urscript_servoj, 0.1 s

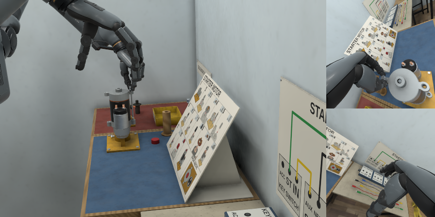R joints 57 79 -17 111 -101 96 -141, 501 -221 1285, 0 0 -100, 100 0 0, 96, tips 17 -13 122, 29 106 123, 6 107 125, -18 107 121. L joints -7 134 -39 110 16 35 72, 448 437 1063, 2 0 -100, -76 65 -1, 0, tips 18 -34 124, 24 -57 124, 6 -45 63, -14 -43 56. Torso joints 736. Base. Camera 675 -1080 1461, -7 95 -31, 100 6 -5
servoj([0.9866, 1.3867, -0.2907, 1.9374, -1.7697, 1.6739, -2.4542]) # right
rq_move(0) # right
set_thumb([0.017, -0.013, 0.122]) # right
set_index([0.029, 0.106, 0.123]) # right
set_middle([0.006, 0.107, 0.125]) # right
set_ring([-0.018, 0.107, 0.121]) # right
servoj([-0.1221, 2.3349, -0.6872, 1.9281, 0.2738, 0.6039, 1.2642]) # left
rq_move(255) # left
set_thumb([0.018, -0.034, 0.124]) # left
set_index([0.024, -0.057, 0.124]) # left
set_middle([0.006, -0.045, 0.063]) # left
set_ring([-0.014, -0.043, 0.056]) # left
set_torso([0.736])
set_base([0.000, 0.000, 0.0000])

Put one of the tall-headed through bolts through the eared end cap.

servoj([0.9882, 1.3841, -0.2939, 1.9336, -1.7717, 1.6739, -2.4563]) # right
servoj([-0.4113, 2.2380, -0.3629, 1.6786, 0.0645, 0.9153, 1.1547]) # left
set_thumb([0.022, -0.053, 0.117]) # left
set_index([0.023, -0.043, 0.118]) # left
set_ring([-0.013, -0.043, 0.056]) # left
set_base([0.000, 0.000, -0.0003])
